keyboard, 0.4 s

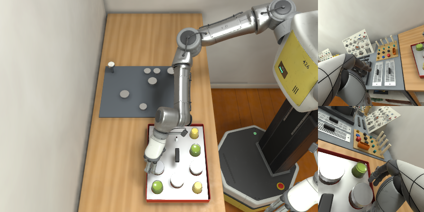R -13 1182 494, 0 100 0, -50 0 -87, 68, tips 12 9 134, 26 93 135, 7 93 135, -11 43 70. L 377 907 243, 0 100 0, 85 0 52, 104, tips 9 10 133, 25 -112 135, 6 -113 135, -11 -113 131. Base. Camera 1268, 0 83 55, 100 0 0

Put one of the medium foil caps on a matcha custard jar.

R> a33 r13 w81 e3
